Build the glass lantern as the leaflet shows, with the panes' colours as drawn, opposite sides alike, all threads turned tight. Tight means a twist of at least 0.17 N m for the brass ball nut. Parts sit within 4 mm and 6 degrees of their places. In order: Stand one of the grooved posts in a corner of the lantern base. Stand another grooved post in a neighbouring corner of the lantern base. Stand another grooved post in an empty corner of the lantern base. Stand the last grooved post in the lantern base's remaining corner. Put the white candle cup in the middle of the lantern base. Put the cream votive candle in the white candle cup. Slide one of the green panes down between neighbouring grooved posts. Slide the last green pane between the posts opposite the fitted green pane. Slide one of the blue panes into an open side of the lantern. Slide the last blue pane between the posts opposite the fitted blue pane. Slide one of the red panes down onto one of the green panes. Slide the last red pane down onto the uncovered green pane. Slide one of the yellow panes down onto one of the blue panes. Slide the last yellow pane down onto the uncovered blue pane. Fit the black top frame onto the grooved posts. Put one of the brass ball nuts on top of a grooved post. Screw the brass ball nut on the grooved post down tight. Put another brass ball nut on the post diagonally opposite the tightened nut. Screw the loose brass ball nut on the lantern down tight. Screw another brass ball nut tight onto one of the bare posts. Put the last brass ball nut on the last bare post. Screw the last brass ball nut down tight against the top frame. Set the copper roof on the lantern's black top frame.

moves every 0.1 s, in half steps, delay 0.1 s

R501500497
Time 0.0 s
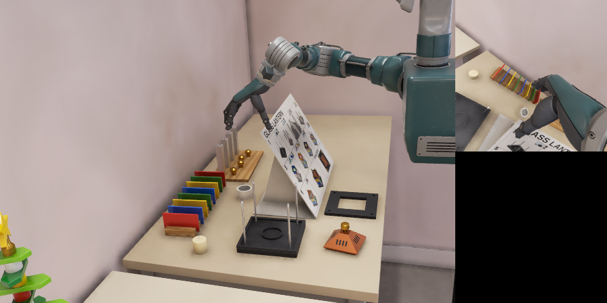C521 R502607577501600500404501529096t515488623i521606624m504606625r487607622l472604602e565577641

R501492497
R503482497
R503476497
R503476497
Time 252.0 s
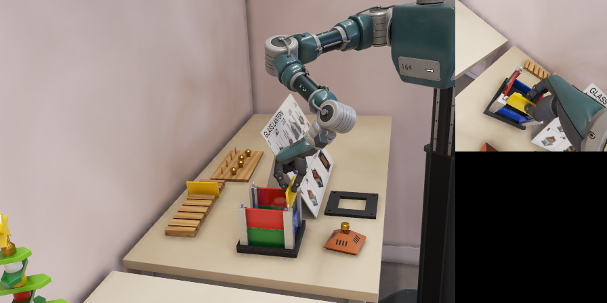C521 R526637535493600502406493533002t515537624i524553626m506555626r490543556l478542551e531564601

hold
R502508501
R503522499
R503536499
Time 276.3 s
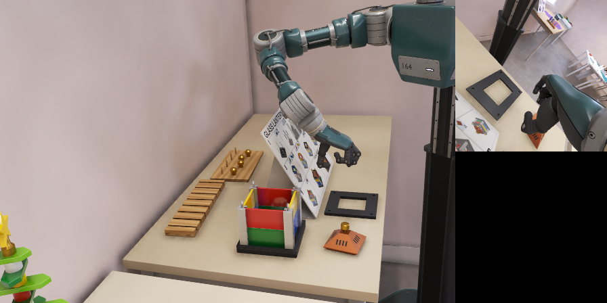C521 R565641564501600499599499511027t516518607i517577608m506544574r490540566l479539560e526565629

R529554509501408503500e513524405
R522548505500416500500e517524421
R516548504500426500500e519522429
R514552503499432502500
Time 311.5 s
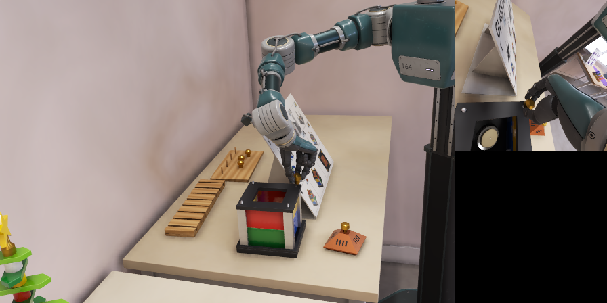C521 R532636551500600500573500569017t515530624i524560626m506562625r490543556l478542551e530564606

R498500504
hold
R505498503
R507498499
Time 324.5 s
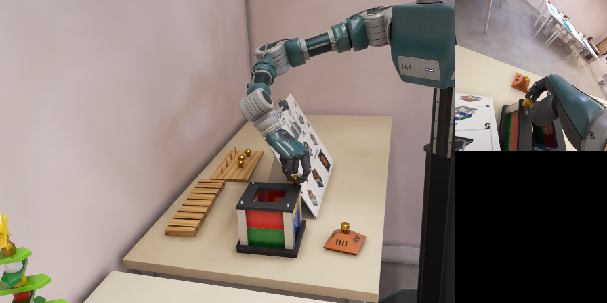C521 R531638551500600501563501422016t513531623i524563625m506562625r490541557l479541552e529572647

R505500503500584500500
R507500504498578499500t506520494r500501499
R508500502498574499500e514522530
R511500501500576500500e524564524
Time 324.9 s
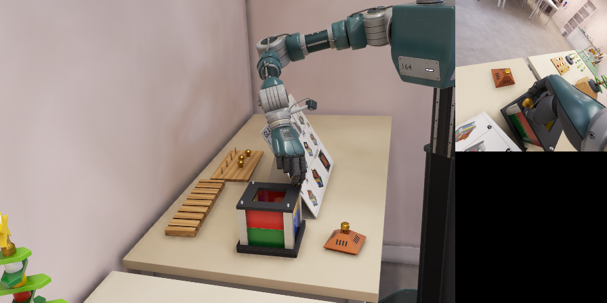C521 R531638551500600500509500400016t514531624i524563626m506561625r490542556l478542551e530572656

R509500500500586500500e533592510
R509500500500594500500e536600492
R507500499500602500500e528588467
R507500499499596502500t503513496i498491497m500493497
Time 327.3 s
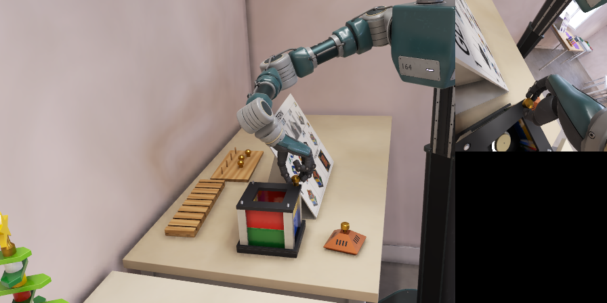C521 R532638551501600499589499546022t515528624i524565625m506565625r490540566l479539559e530574611

R502498501504462502500t500498500i500501500m500496500
R499500502502490501500t500503499i500497499m500499499
R499500502t501512497i499493498m500496498r500500497l500500498
Rt501513497m500495498
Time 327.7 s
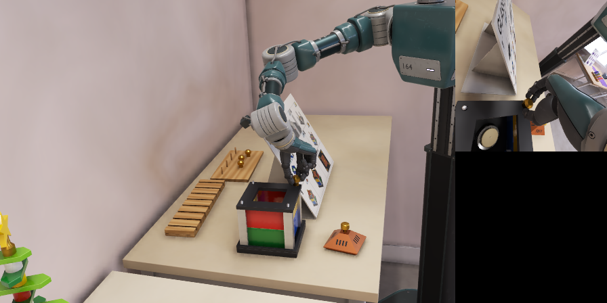C521 R531637551501600500572499569020t515529624i524564625m506563625r490540566l479539559e531571607

R502500501501528503500t502514496i499492498m500493497r500500497l501500497
R502500501501572503500t502516495i499491497m500492496r500500497
R502500501500602500500t502513496i499492498m500493497r500500497l501501498e487512568
R501500503500610500500t502515495m499492497r500500497l500500498
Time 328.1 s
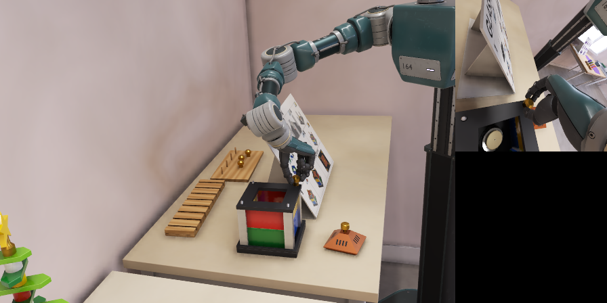C521 R531637551500600500591500541017t514530624i524563625m506563624r490540562l479539556e529572615

R502500501500610500500t503518494i498491497m499491496r500500497l500500498
R504500502498612499500t504520494i498489497m499489496l500500498e495510604
R504500502498612499500r500501497l500501498
R504500502500610500500m500490496l500501498
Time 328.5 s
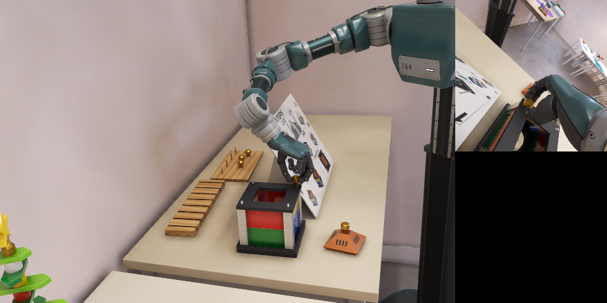C521 R531638551500600500593500463017t514531624i524563625m505563625r490540559l479540553e528574636

R504500502500604500500i497489496e507488590
R506500501498594499500r499501499l500501499
R506500501498588499500
R506500501500582500500
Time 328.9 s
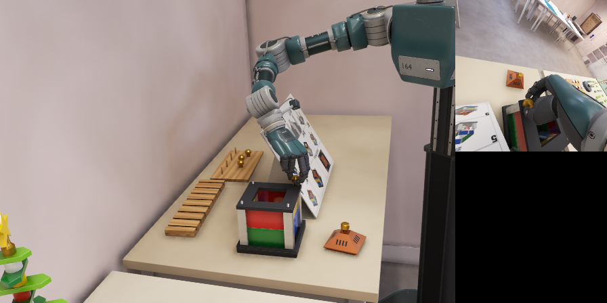C521 R531638551500600501544501410017t515531624i523563625m506562625r490541557l478541551e529571651

R506500501500576500500r500502499e510506532
R506500501500574500500e518542530
R507500499500580500500e527576521
R507500499499588502500e536598505
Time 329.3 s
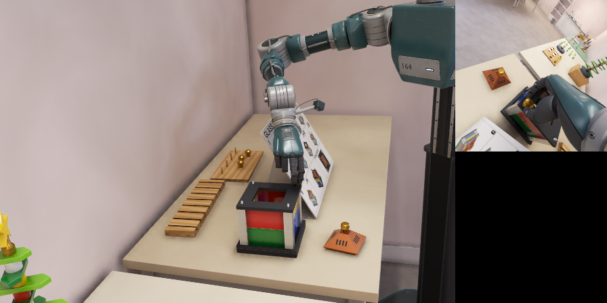C521 R531638552501600501489501401017t515531624i523563625m506563625r490543556l478541551e533578657

R504500500499596502500e533596484
R504500500500604500500t503518493i499489496
R504500500500584500500t501509497i499494498m500495498
R504500500499544502500t499500500i499500500m500500501
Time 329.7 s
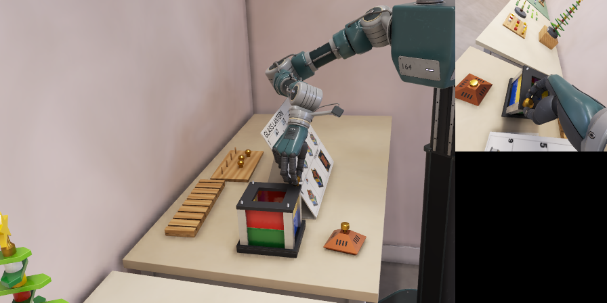C521 R532638551501600500428501431017t515531624i524563625m506562625r490543556l478541551e538594650

R504498500501486503500t500499500i499501500m500501500
R504500500502430501500t500499500i500502500m500502500
R503500499500404500500t500498500i500502500m500502499e487446547
R503498499500404500500t500497500i500502500m500503500e481436533
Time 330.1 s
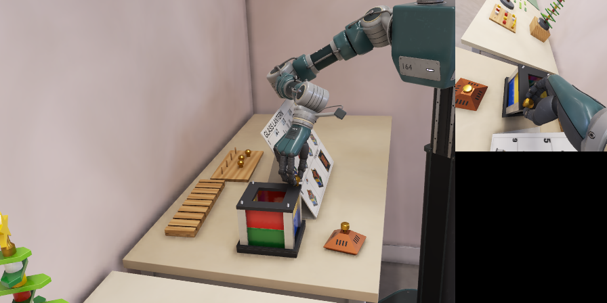C521 R532638552501600501445501417022t515529624i523567626m506565625r490543556l478541551e536589656

R503498499499410502500t500497500i500503500m500503500
R503498499497416501500m500503500
R502498496498418499500t500498500i500501500m500501500r500499502l500499502
R501496498498416499500r500497503l500499503
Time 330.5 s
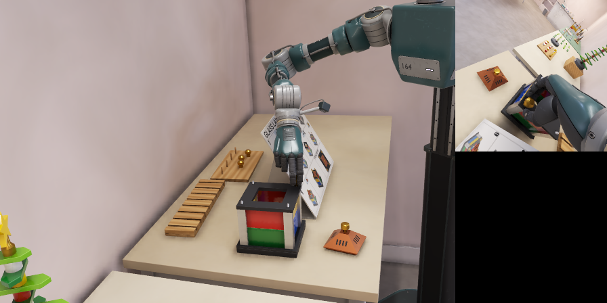C521 R532638552500600501499501400028t515526624i523569626m506568625r490543556l478541551e534581657

R502498496498412499500r500497504
R502498496500408500500m501500500r500499506l501499505
R504498497500400500500r500500505
R503498499500392500500r500499503l501499504
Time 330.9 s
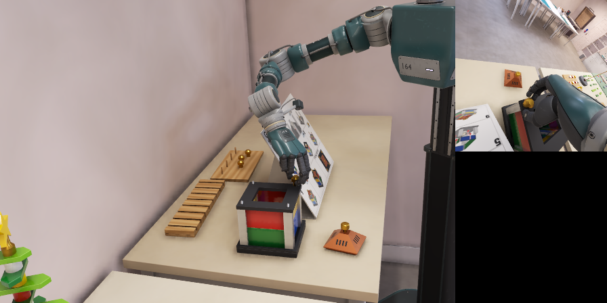C521 R531638552500600501566500425029t514525624i523569626m506569625r490540562l479540556e531582644

R503498499500388500500m500501500r500500502l500500502e491492396
R504500497502388501500t501501501i500497500m500497500r500500502l500500502
R502498496501390503500t501504501i500494500m500495500l500500501
R503500499501390503500m500495500e506480402
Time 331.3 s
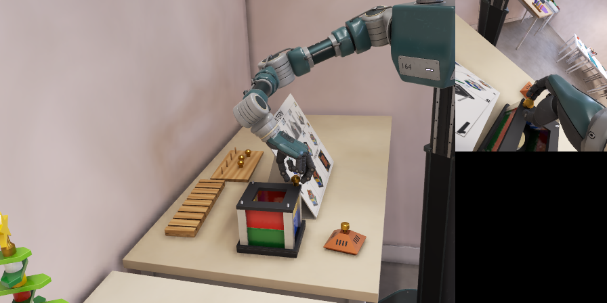C521 R531638551501600500600499496027t515525624i523568626m507567625r490540565l479539559e530580622

R504500500501388503500t500506500i500494500m500495500e506464411
R502498501501396503500t500506500i500499500m500495500e502444422
R500498500504434502500t500505498i500497499m500498499
Rt501513495i499492497m500496497r500501498l500500498
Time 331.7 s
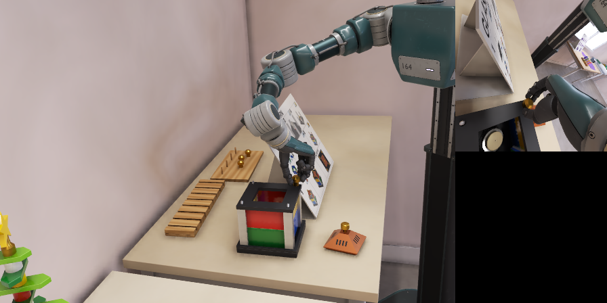C521 R532637551501600499576500565020t516529625i524565626m507563626r490540566l479539560e531571608

R501500503502496501500t501516494i499489496m499493496r500500497l501500497
Rt501516495r500500497
R502498501501506503500t502519494i498489497m500491497r500500497l501501497
R502498501501544503500t503521492i498488496m500491496r500500497e494502520
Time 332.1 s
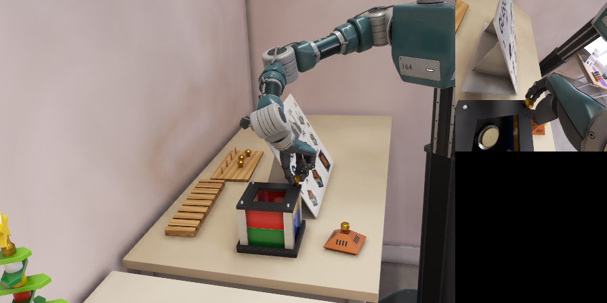C521 R531638551501600500573499569017t514531624i524563625m506562625r490540563l479539557e531572607

R504498502500586500500t503521493r500500497l500500498
R504498502500606500500r500500497l500500498e487512577
R504498502500612500500t504521493l500500498
R504498502500612500500r500501498l500501498
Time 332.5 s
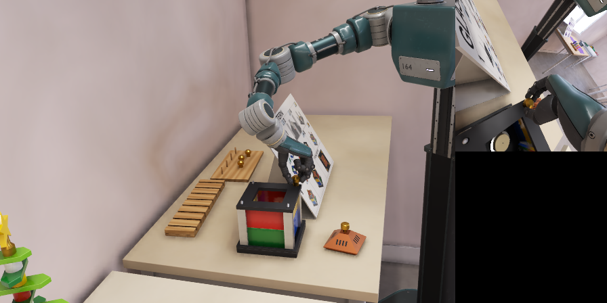C521 R531638551500600500599500515017t513531624i524563625m506562625r490540559l479540554e528574622

R504498502500612500500e497506605
R504498502500612500500
R505498503498610499500t505521492r500501499l500501499e505490598
R506498501498600499500
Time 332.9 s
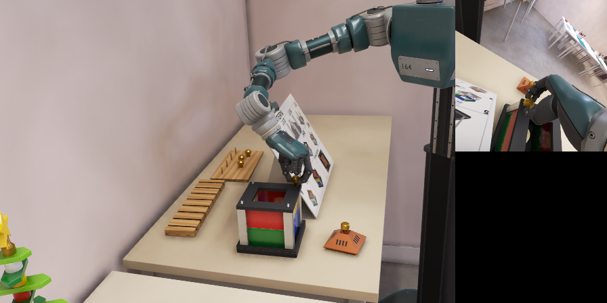C521 R531638551500600501579501438017t514531624i524563625m506563625r490541558l479541552e528574643

R506498501498590499500
R506498501500586500500t506521493m500490496r499501499
R506498501500580500500e508492540
R509498500498576499500e515524532
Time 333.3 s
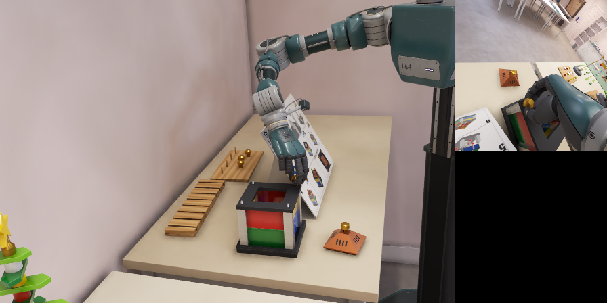C521 R531638551500600501524501403017t514531624i524563625m506563625r490542556l478542551e530571654

R509498500498578499500e524560524
R509498500500586500500e532588512
R507498499499594502500e537600494
R507498499499602502500
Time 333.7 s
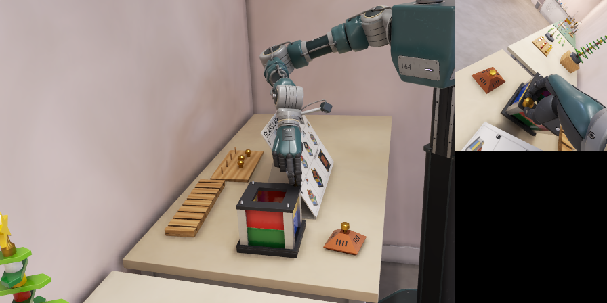C521 R531638552501600501466501406017t515532624i525563625m506563625r490542556l478542551e536587656

R505498498500598500500t504515495i498491497m500493497
R505496498499564502500t501504499i499497499m500498499
R505496498499516502500t499499500i500501500m500501500
R505498498500458500500t500499500i500501500m500501500
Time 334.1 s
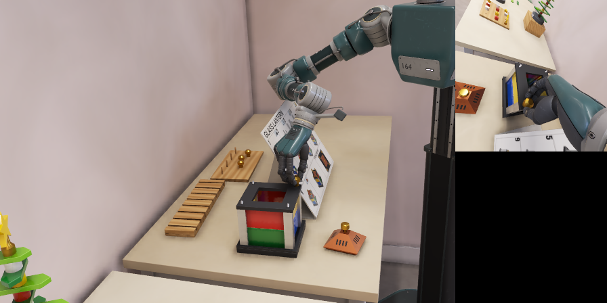C521 R532638552500600500422500438019t515531624i525564625m507564625r490542556l478542551e538595650

R504498497500414500500t500498500i500501500m500502500
R504498500500402500500t500498500i500502500m500502500e483442541
R503498499499408502500t500495500i500504500m500504500r500499502l500499501
R501498498499412502500i499504500
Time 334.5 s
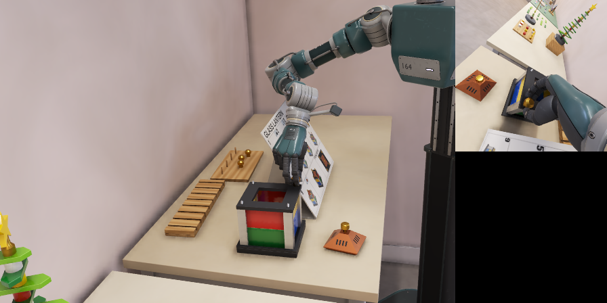C521 R532638552500600501468501405024t515528624i525567625m506567625r490542556l478542551e535585657

R501498498498416499500i499502500r500499506l501498505
R501498498498418499500r500499504l500500504
R502498496498414499500l500499503
R504498497500410500500r500500502l500500502
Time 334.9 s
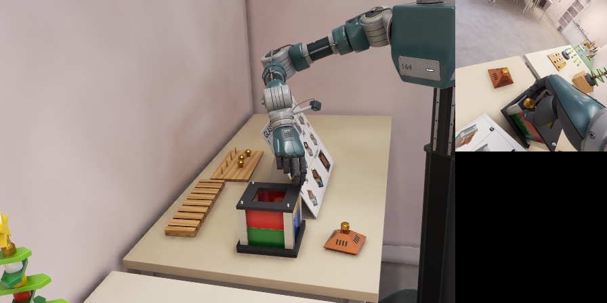C521 R532638552500600501529501404030t515525624i524570625m506570625r490541562l478540556e532581653

R504498497500404500500
R504498497500396500500r500500502l501500502e488500415
R503500499500390500500r500500502
R503498499500390500500r500500502
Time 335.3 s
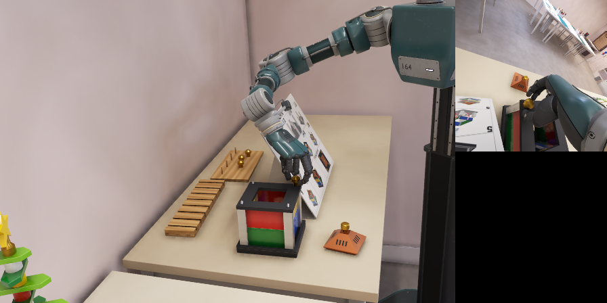C521 R531638551500600500585500448030t515525624i524570625m506570625r490541564l478539558e530582636

R504500497502390501500t500504500i500495500m500495500r500500502l500500501e499486394
R504498497501388503500
R503498499501388503500t500504500i500494500m500495500e507476404
R503500499501388503500t500503500i500494500m500495500e505452412
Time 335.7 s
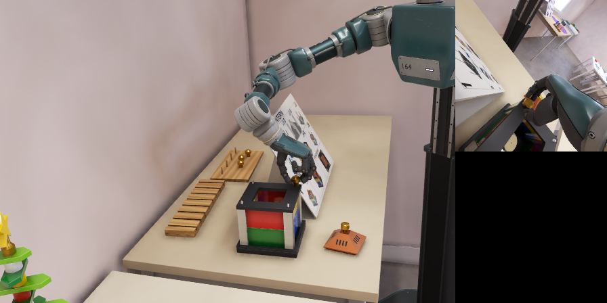C521 R532638551501600499599500516024t515527624i524566626m506566625r490541566l478539559e530579620

R502500501504414502500t500501500i500499500m500495500e503444434
R502498501504458502500t500499500m500495500
Rt500505499i499494498m500498499
R499500502501498503500t501512497i499491498m499495497r500500497l501500498
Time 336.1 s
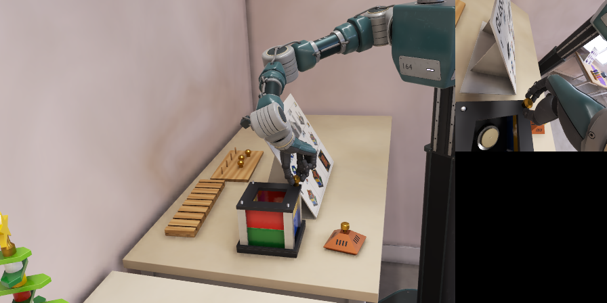C521 R532637551501600500573499568020t515528624i524565626m506561626r490541566l478539559e531571607

Rt502517495i498489497m499493496
Rt502518495i498489497m500491496r500500497l501500497
R502500501500524500500t503521493i498487496m500490495r500500497
R502500501500568500500l501500498
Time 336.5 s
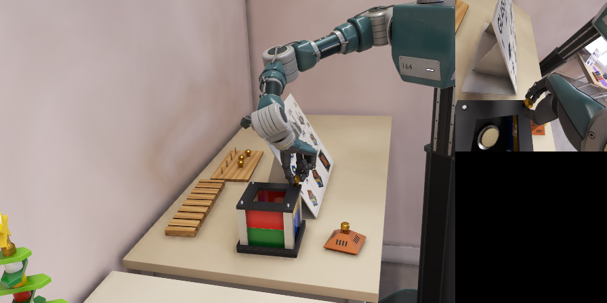C521 R532638551501600500573499568017t514530624i524563626m506561625r490540563l479539557e531571608

R502500501500598500500t503517494i498489496m500492496r500500497l500500498e488514566
R503500504500608500500t503519494i498488496m500491496l500500498
R503500504502610501500t504521493r500501497l500500498e490510596
R504498502500612500500r500501497l500501498
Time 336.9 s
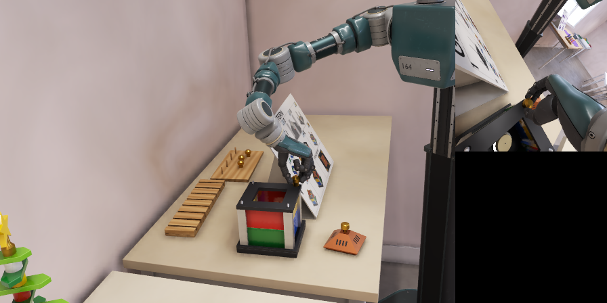C521 R532638551500600500599500515017t513530624i524562625m507561625r490540560l479540554e528574619

R504500502500612500500t506521493m499490496l500501498e501506606
R504500505500612500500
R505500503500606500500i497488496r500501499l500501499e507490590
R505498503498594499500
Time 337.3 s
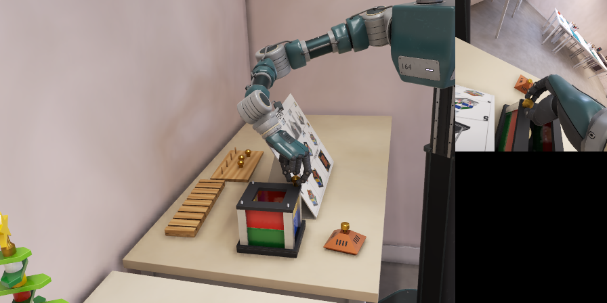C521 R531638551500600501572501431016t513530624i525562625m506561625r490541557l478541552e529574645

R505500503498586499500
R507500504500582500500t507521493r499501499
R508500502500578500500e509502534
R510500503500576500500e519542528
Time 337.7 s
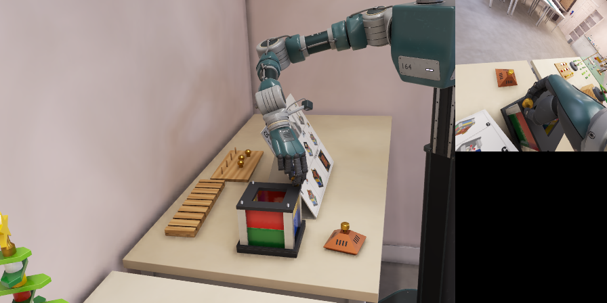C521 R531638551500600501518501402016t513531624i524562626m506561625r490542556l478541551e530572655

R511500501500582500500e528576519
R509500500500588500500e536596505
R509500500500598500500e534596482
R509500500500606500500t506519494m500491496
